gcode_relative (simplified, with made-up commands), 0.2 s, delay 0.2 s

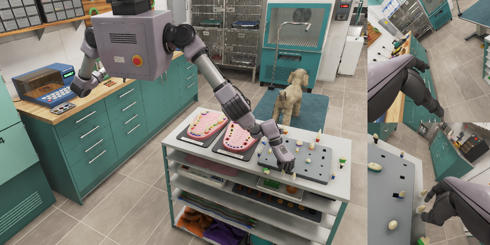R 90 -689 53, 0 0 -100, -58 -82 0, 15, tips 15 25 124, 22 67 126, 5 43 74, -11 40 66, -27 38 59. L 444 380 297, 0 0 -100, -100 0 0, 96, tips 15 12 123, 26 -105 124, 5 -106 125, -16 -106 122, -40 -102 103. Base. Camera -958 -610 922, 79 33 -52, 36 -93 -5

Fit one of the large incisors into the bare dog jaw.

T1 G91 G1 X0.4 Y0.1 Z-5.2 A0.0 B-0.4 C0.4 S6.1
T1 M100 (thumb) 0.0 1.0 0.0
T1 M100 (index) -0.3 -3.5 0.0
